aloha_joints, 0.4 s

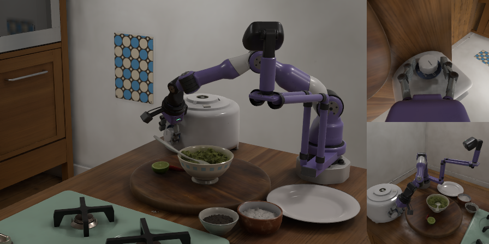R joints -33 52 65 44 46 106, 449 126 70, 37 -33 -87, 84 -27 47, 55. Camera -556 1587 662, 52 -80 -30, -84 -55 1
[-0.569, 0.900, 1.127, 0.763, 0.800, 1.855, 0.67]

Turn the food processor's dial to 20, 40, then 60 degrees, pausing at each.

[-0.563, 0.907, 1.128, 0.756, 0.792, 1.861, 0.40]
